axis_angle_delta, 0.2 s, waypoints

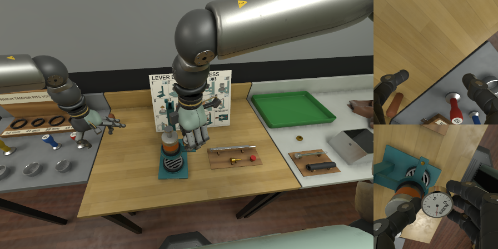R 416 -54 259, -1 0 -100, -91 -41 1, 39, tips 0 -28 145, 23 23 146, 0 29 147, -23 22 146. L 547 304 147, 3 1 -100, -64 77 -1, 74, tips 0 47 145, 23 -102 129, 0 -45 146, -23 -101 131. Base. Camera 133 -9 642, 67 -9 -74, -13 -99 0

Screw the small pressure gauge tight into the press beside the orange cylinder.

right position: 2.8 -1.5 -3.3; rotation: 0.45 0.62 0.65 0.3; gripper: 2.4; thumb: 0.0 0.5 -0.1; index: 0.0 0.0 0.0; middle: 0.0 -0.8 -0.2; ring: 0.0 0.0 0.0
left position: 0.0 0.0 0.0; rotation: 0.28 0.89 -0.35 0.3; gripper: 7.5; thumb: 0.0 0.0 0.0; index: 0.0 0.0 -0.1; middle: 0.0 -0.1 0.0; ring: 0.0 -0.2 -0.2
base: 0.0 0.0 0.0
